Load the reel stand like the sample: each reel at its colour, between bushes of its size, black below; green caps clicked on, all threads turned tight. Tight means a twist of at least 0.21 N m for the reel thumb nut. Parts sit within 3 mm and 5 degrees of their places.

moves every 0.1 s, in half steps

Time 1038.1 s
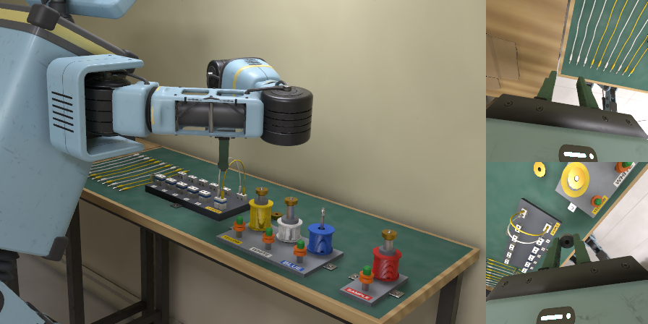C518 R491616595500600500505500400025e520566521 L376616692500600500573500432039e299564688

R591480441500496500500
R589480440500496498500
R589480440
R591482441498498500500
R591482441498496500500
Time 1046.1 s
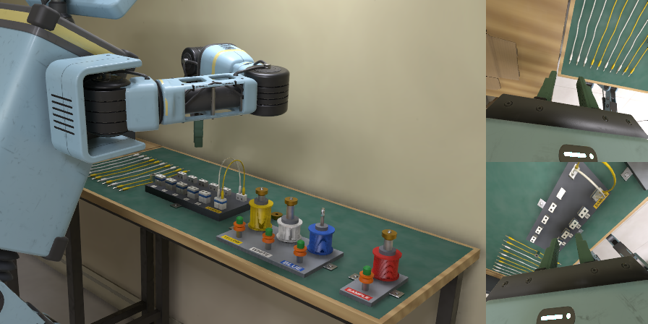C518 R474614634500600499513499401032e513564568 L376616692500600500573500432039e299564688

R421508580e444504595
R421510580
R423516580
R425528579
R426540575
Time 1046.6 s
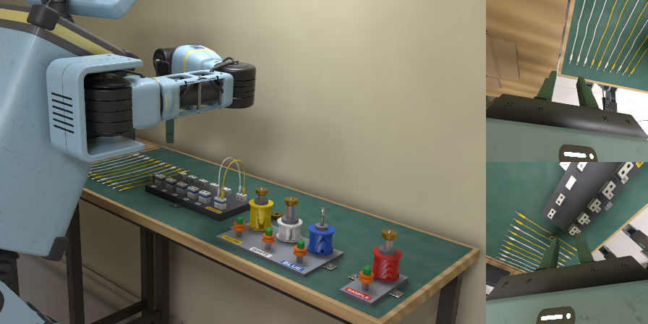C518 R451619657500600499513499401032e496566592 L376616692500600500573500432039e299564688

R433556568
R444574558
R458584545
R474584527
R489570514
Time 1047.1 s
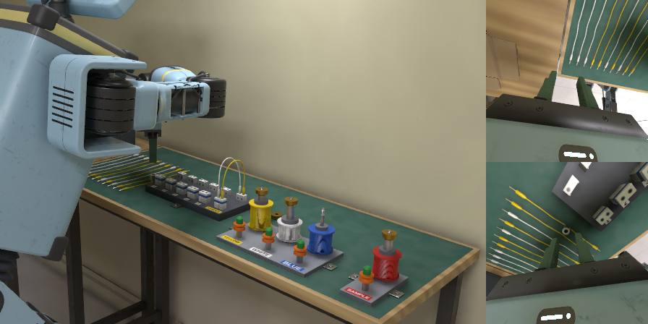C518 R439639670500600499513499401032e479576604 L376616692500600500573500432039e299564688

R497548505
R500526502
hold
hold
hold
hold
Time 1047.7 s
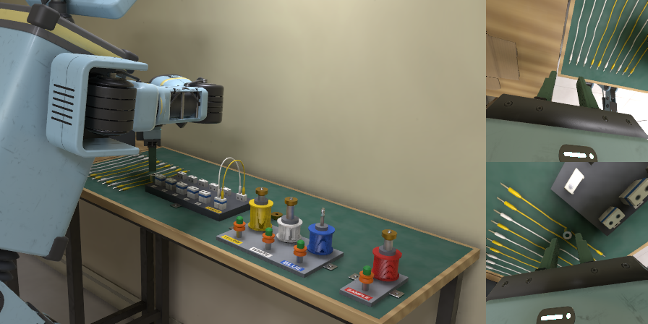C518 R439644670500600500513500401032e477580604 L376616692500600500573500432039e299564688

R500510500
R502520500
R502530498
R502532498
R500526498
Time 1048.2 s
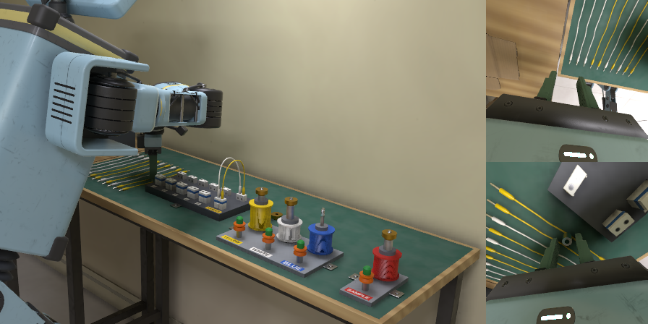C518 R440650670500600500513500401032e477583604 L376616692500600500573500432039e299564688

R500516500
R500508500
R500504500
hold
R500500500500500500468
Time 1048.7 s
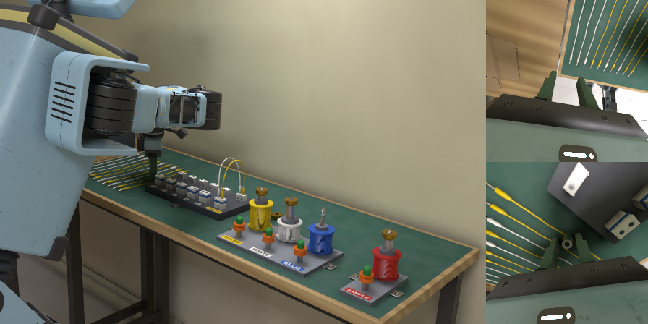C518 R439652670500600500513500401032e477584604 L376616692500600500573500432039e299564688

hold
hold
hold
hold
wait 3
R500482500
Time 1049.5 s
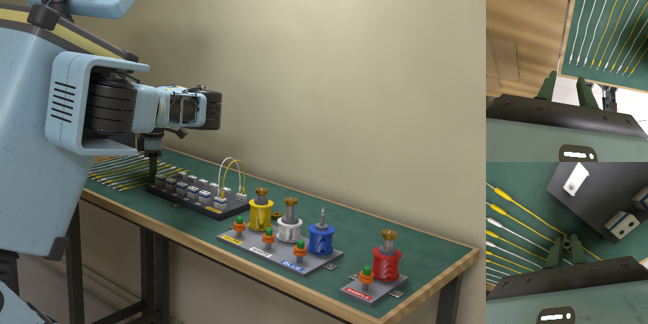C518 R439652670500600500513500401016e477584604 L376616692500600500573500432039e299564688

R502458498
R505428495
R513408488
R523400478
R531402465
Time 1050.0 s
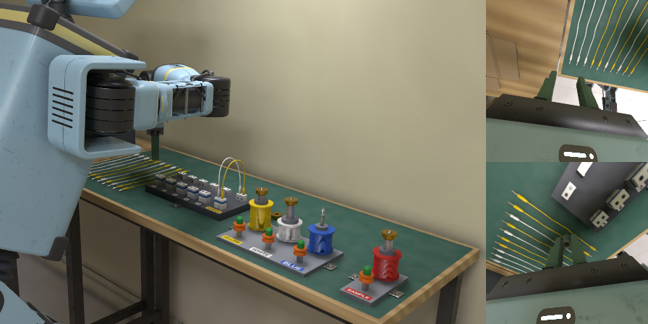C518 R442633667500600500513500401016e483573602 L376616692500600500573500432039e299564688

R544412454
R556426444
R564444433
R570458426
R574472425
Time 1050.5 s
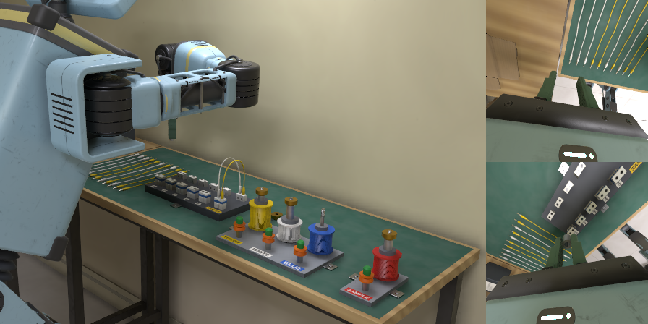C518 R457614651500600501513501401016e500564588 L376616692500600500573500432039e299564688

R577484422
R579490420e558492412
R579494420
R577496422
R575498421
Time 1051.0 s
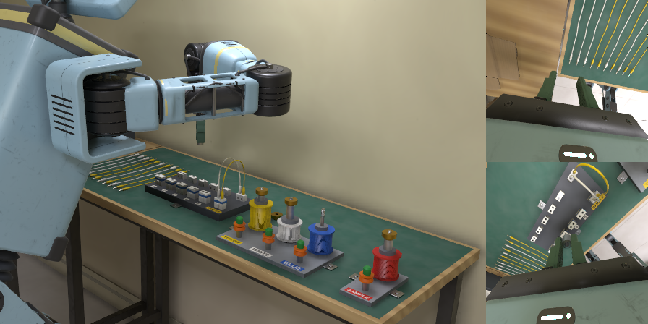C518 R477611630500600500513500401016e515563563 L376616692500600500573500432039e299564688

R577498422
R577496422
R577496422e519498396
R577496422e510494400
R577496422
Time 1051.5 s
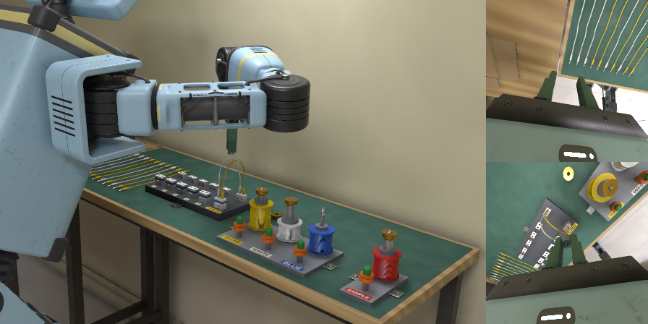C518 R498610608499600500513500401016e521564535 L376616692500600500573500432039e299564688

R577496422500500498500
R577498422
R577496422
R579496420
R577498422
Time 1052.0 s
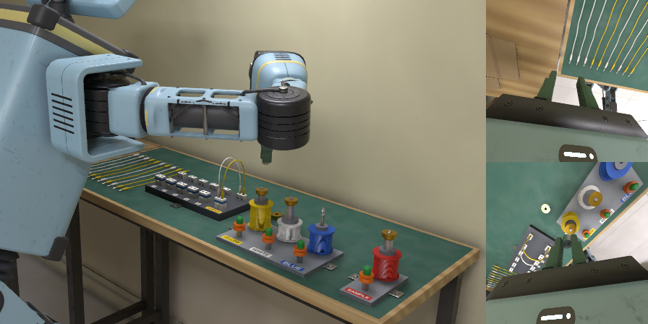C518 R518609587500600501513501401016e518565510 L376616692500600500573500432039e299564688

R577498422
R577500422
R577506422
R574512423
R566518434
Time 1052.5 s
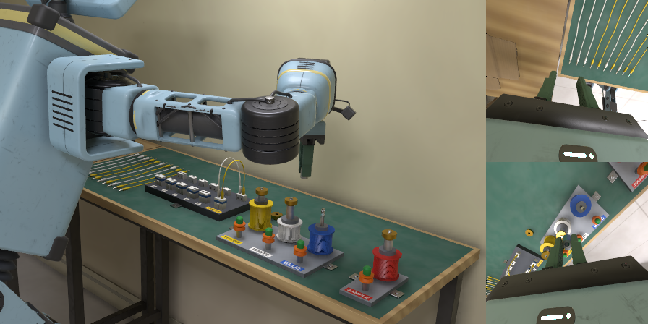C518 R538610565499600501513501401016e511566494 L376616692500600500573500432039e299564688

R554522445
R533526466
R515522485
R505514495
hold
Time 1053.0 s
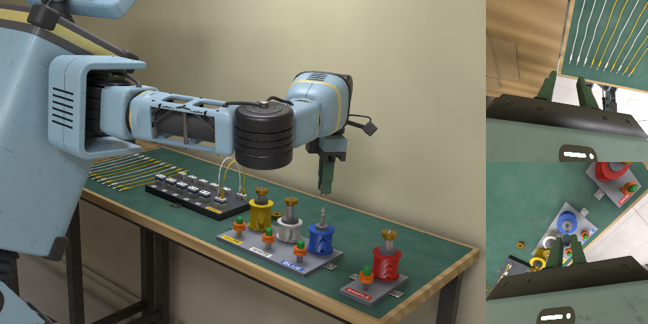C518 R546616557500600500513500401016e509567490 L376616692500600500573500432039e299564688

hold
hold
R500512502
R500526502
R500532500
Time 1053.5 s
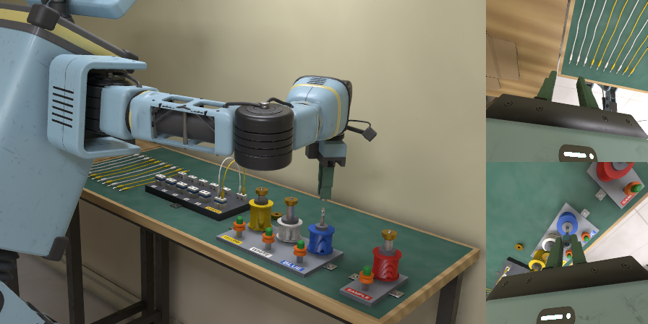C518 R546620557500600500513500401016e509568490 L376616692500600500573500432039e299564688

R500530500
R500526500
R500522500
R500522500
R500524500
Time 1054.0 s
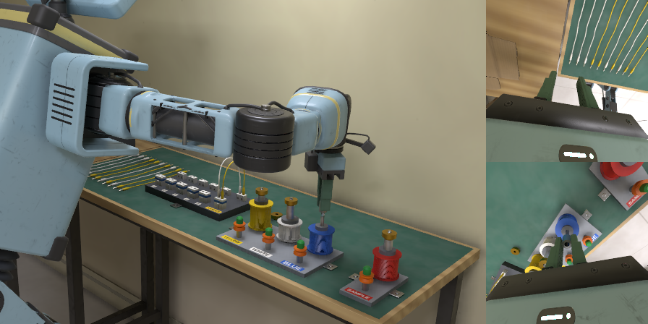C518 R546626557500600500513500401016e509569490 L376616692500600500573500432039e299564688

R500524500
R500520500
R500512500e504494503
hold
R500498500
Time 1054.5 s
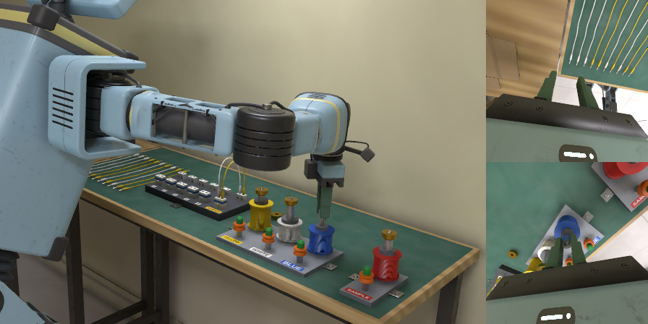C518 R546630557500600500513500401016e509568490 L376616692500600500573500432039e299564688

hold
R500500500
R500510500
R500518500
R500520500
R500518500
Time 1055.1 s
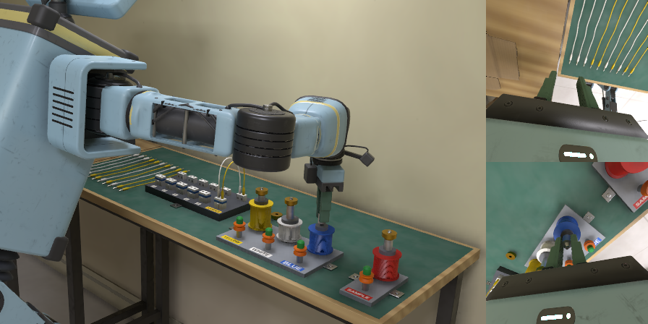C518 R546633557500600500513500401016e509569490 L376616692500600500573500432039e299564688

R500512500
hold
hold
R500504500500500500513
hold
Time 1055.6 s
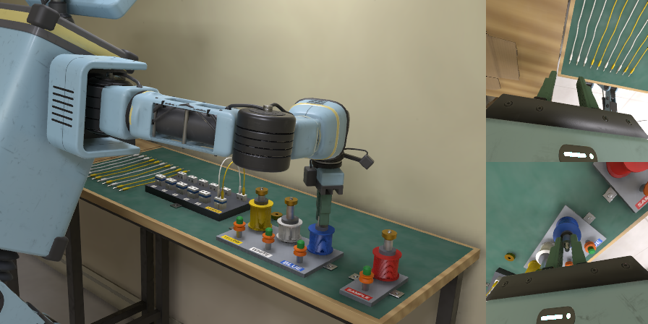C518 R546634557500600500513500401022e509569490 L376616692500600500573500432039e299564688

hold
hold
R500490498
R500474498
R499452506500498500500
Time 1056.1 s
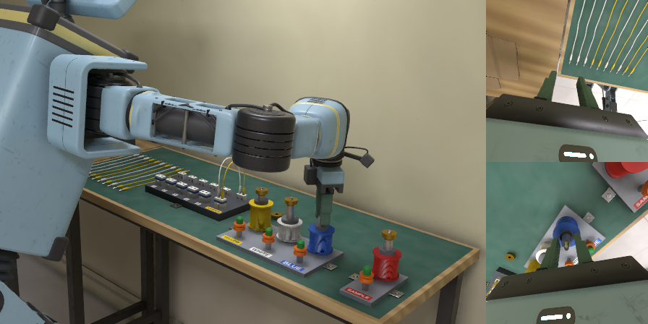C518 R547632556500600500513500401029e509569490 L376616692500600500573500432039e299564688

R493428517500492500500
R482426537498486500515
R473446564498482500500
R465478585500482500500
R459504592500484502500
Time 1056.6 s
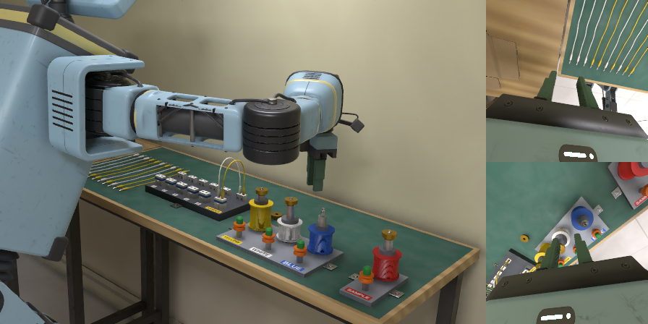C518 R542618567500600500523500403029e513567498 L376616692500600500573500432039e299564688

R460522590500488502500e527502571
R462534588500488500500
R462542586502488500500
R463548584502488500500
R466556579500488500500
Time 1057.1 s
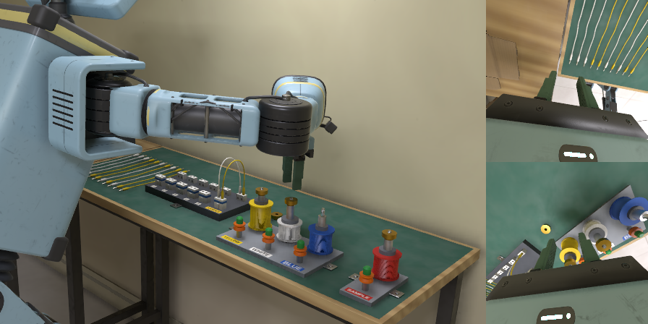C518 R531627593500600500536500407044e519570517 L376616692500600500573500432039e299564688

R467564571500488500500
R475568556502488500500
R484566538502490500500
R492554521500492498500
R496536509
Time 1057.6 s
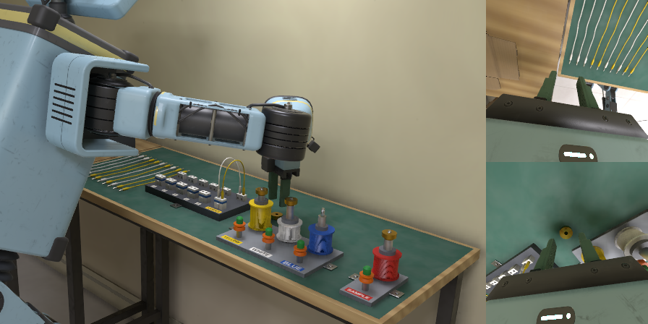C518 R526644606500600499545500411044e520578531 L376616692500600500573500432039e299564688

R497520504502498500500e499502504
R500510500
R502502500500500500500
hold
R500498500
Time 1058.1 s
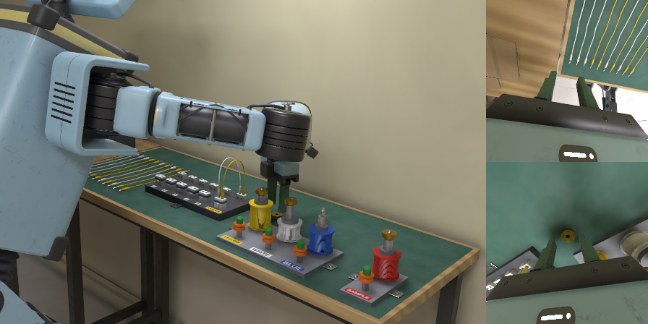C518 R526646607500600500546500411044e520578531 L376616692500600500573500432039e299564688

R500508498
R500522498
R500532498
R500530500
R500522500
